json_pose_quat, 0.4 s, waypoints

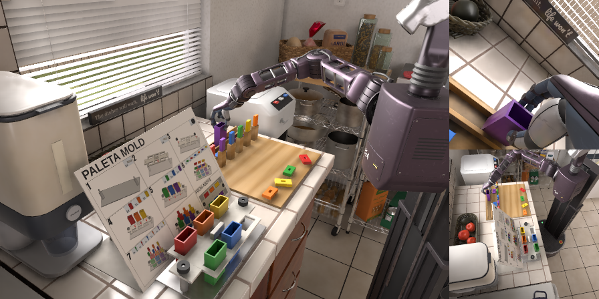R 513 -446 92, 0 0 -100, 86 -51 0, 32, tips 13 18 104, 20 62 105, 5 62 105, -8 34 55, -18 32 50. Base. Camera 473 739 643, 2 -88 -48, -100 -4 3
{"arm": {"position": [0.513, -0.446, 0.092], "rotation": [0.002, -0.870, -0.494, -0.001], "gripper": 0.032, "thumb": [0.013, 0.018, 0.104], "index": [0.020, 0.062, 0.105], "middle": [0.005, 0.062, 0.105], "ring": [-0.008, 0.034, 0.055], "little": [-0.018, 0.032, 0.050]}, "base": [0.000, 0.000, 0.000]}

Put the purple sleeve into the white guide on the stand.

{"arm": {"position": [0.513, -0.446, 0.099], "gripper": 0.009, "thumb": [0.013, 0.023, 0.105], "index": [0.020, 0.054, 0.105], "middle": [0.005, 0.054, 0.105], "little": [-0.017, 0.032, 0.050]}}
